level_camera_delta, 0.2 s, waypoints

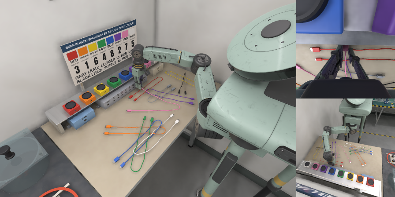R -62 692 900, 0 100 0, 64 0 77, 15. Base. Camera 1582, 0 67 74, 100 1 0

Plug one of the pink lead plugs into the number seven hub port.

R499502501500500500493 B500500500
